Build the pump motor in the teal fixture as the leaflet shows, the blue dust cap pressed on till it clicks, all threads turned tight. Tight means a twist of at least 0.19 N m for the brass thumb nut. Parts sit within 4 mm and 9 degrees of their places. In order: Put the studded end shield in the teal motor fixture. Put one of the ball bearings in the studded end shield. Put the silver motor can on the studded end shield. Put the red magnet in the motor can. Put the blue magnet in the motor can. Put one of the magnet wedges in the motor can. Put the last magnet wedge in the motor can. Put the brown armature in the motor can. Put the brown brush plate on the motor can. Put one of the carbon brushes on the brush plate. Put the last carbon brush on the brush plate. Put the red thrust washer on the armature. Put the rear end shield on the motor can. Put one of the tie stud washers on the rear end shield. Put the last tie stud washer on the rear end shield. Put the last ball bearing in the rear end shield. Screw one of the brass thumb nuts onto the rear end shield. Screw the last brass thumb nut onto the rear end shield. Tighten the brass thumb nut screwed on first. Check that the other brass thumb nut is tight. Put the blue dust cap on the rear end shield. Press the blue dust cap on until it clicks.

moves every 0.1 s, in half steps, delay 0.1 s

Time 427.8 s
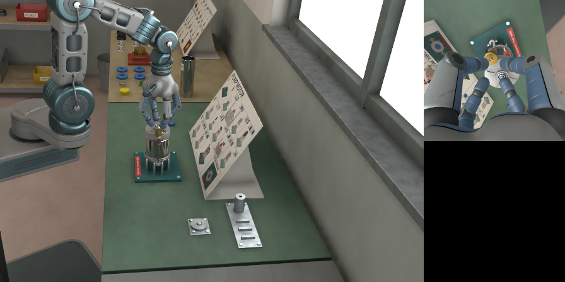C530 R473681585500600500447500585033t500474657i526500657m500526658r474500658e418583550

R504504485500414500500
R503512487500426500500
R500524490500448500500
R499530494500470500500
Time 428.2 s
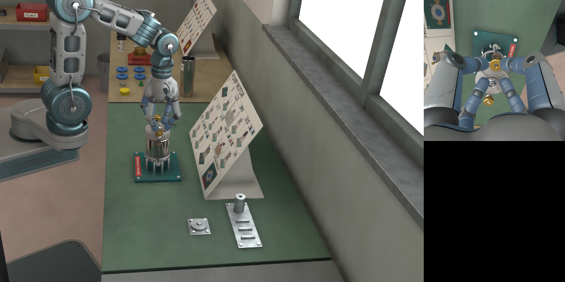C530 R473682582500600500408500539033t500474657i526500657m500526658r474500658e418583549

R500530497e513506500
R498522499
R498508499500500500500
hold
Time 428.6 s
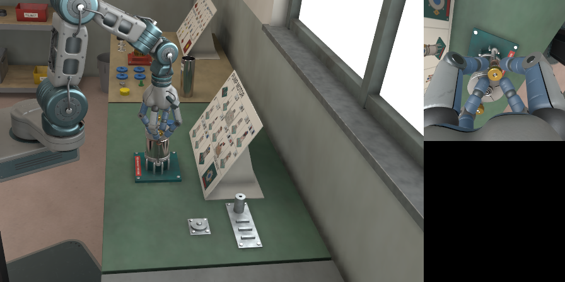C530 R473688581500600500404500527033t500474657i526500657m500526658r474500658e421584550

hold
R500500500
Rt500505500i495500500m500495500r505500500
hold
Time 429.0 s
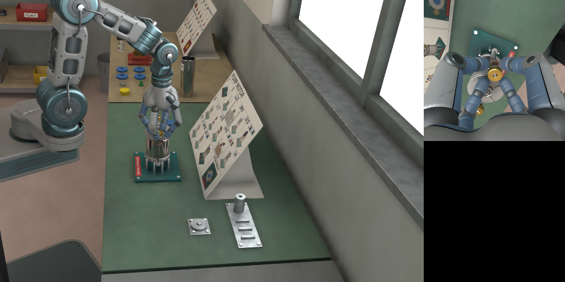C530 R473688581500600500404500526033t500474657i526500657m500526658r474500658e421584550

R500500500500502500500i495500500m500495500r505500500
R500500500500504500500t500505500i495500500m500495500r506500500
R500500500498528499500t500505500i500500499m500499500r505500500
R500500500498570499500t500505500r503500500
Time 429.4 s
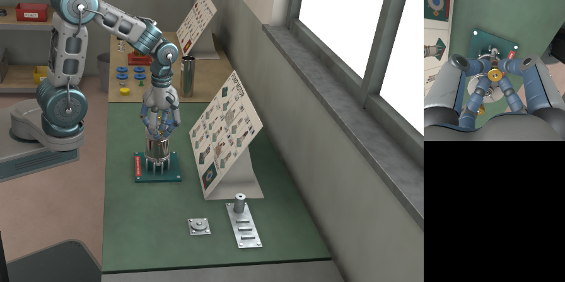C530 R473688581500600500405500530022t500480658i521500658m500522658r480500658e421584550

R500500500500598500500t500506496i488500494m500488494r511500494
R500500500500608500500t500512492i476500488m500476487r521500487
R500500500500610500500t500517489i469500482m500469481r528500481
R500498500500610500500t500515491i473500485m500473484r525500484
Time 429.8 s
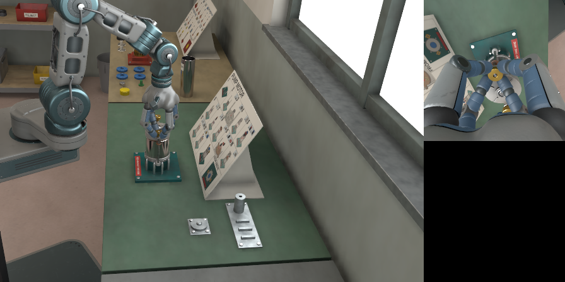C530 R473688581500600500447500585018t500483656i520500657m500520657r483500657e421584550

R499498502500610500500t500517490i471500483m500471482r527500483
R500498503500612500500t500516491
R500498503500612500500e500500497
R500498503498610499500i472500484
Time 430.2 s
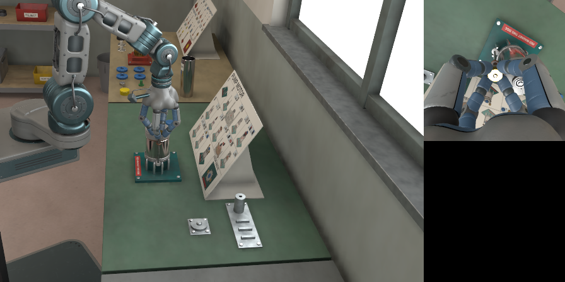C530 R473688581500600500525500597017t500483656i519500656m500519657r483500657e421584551

R502498501498610499500
R503498503500612500500
R503498503501612498500
R502498501500612500500
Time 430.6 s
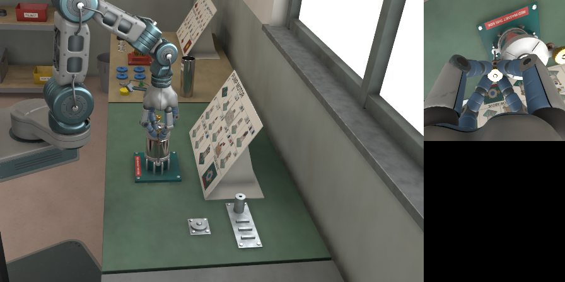C530 R473688581500600500587500549017t500483656i519500657m500519657r483500657e421584551

R502498501500612500500
R503498503500612500500
R503498503498614499500e500500500
R504498501498614499500
